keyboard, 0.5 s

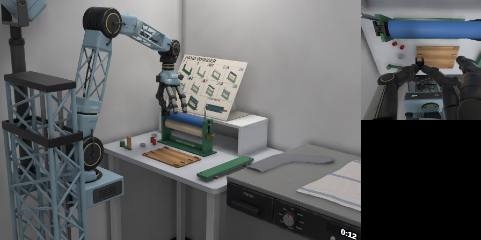R -64 540 2220, -4 100 -8, 68 -3 -74, 4, tips 0 -17 175, 30 94 176, 0 11 178, -30 98 175. Camera 754, 0 26 96, 100 0 0

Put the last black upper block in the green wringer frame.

> d104 r68 s50 q2 x4
